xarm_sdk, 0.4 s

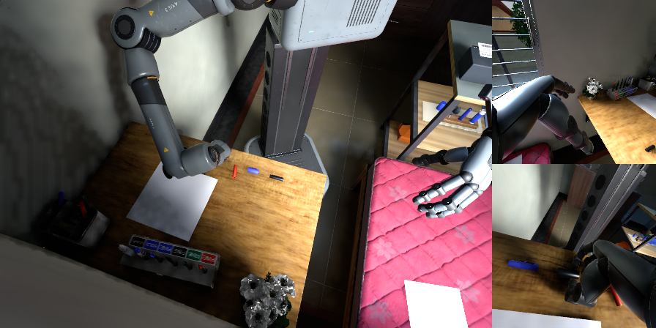R 208 -380 1, -14 -22 -97, -67 74 -7, 11, tips 17 27 107, 26 66 109, 6 44 75, -13 40 66. L 522 45 265, -21 -60 -77, -83 52 -18, 96, tips 17 13 122, 29 -106 123, 6 -107 125, -18 -107 121. Base. Camera 686 -356 754, -50 10 -86, 21 98 -1
right.set_servo_cartesian([207.8, -380.0, 1.1, -176.0, -14.6, -138.6])
right.set_gripper_position(100)
right.move_thumb(17.5, 27.0, 107.5)
right.move_index(25.7, 65.6, 109.0)
right.move_middle(5.6, 43.9, 74.7)
right.move_ring(-13.1, 40.3, 66.3)
left.set_servo_cartesian([522.0, 44.9, 265.1, -166.7, -37.3, -130.3])
left.set_gripper_position(850)
left.move_thumb(16.9, 12.6, 122.0)
left.move_index(29.1, -106.0, 123.5)
left.move_middle(5.6, -106.9, 124.6)
left.move_ring(-18.0, -107.0, 121.0)
base.move(0.0, 0.0, 0.0)

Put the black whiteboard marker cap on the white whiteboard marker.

right.set_servo_cartesian([207.9, -379.4, -3.3, -175.9, -14.6, -138.6])
right.set_gripper_position(39)
right.move_thumb(17.5, 28.6, 107.5)
right.move_index(25.4, 57.7, 108.6)
right.move_middle(5.6, 43.9, 74.9)
right.move_ring(-13.2, 40.4, 66.1)
left.set_servo_cartesian([522.1, 45.5, 265.1, -166.8, -37.4, -130.3])
base.move(0.0, -0.1, 0.0)
